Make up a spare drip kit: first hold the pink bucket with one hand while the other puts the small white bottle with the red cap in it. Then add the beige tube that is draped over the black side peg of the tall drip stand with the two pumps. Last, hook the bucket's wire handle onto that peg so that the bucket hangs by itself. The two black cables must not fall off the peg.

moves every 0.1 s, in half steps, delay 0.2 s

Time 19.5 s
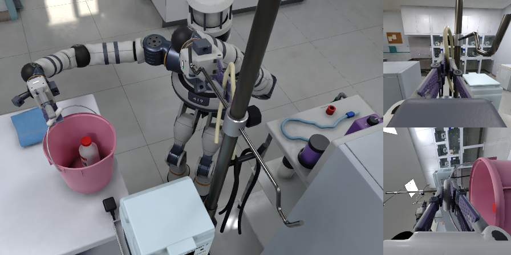C552 R419699408551487415516599494014e411736514 L526623369532476408406500467006e549681453

hold
hold
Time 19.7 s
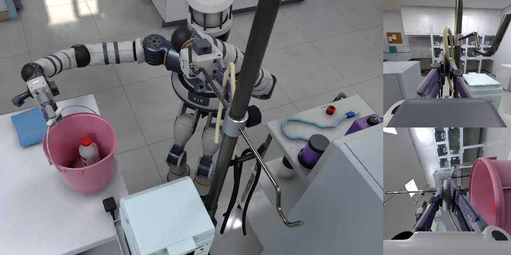C552 R419699408551487415516599494014e411736514 L526623369532476408406500467006e549681453

hold
hold
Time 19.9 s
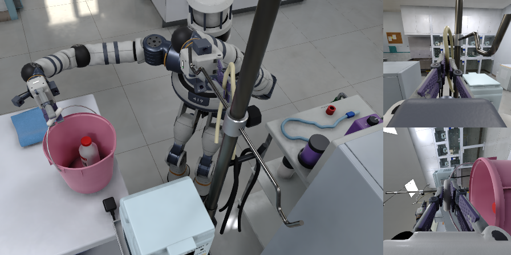C552 R419699408551487415516599494014e411736514 L526623369532476408406500467006e549681453

hold
hold
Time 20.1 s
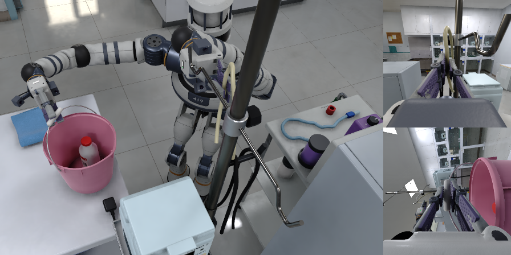C552 R419699408551487415516599494014e411736514 L526623369532476408406500467006e549681453

hold
hold
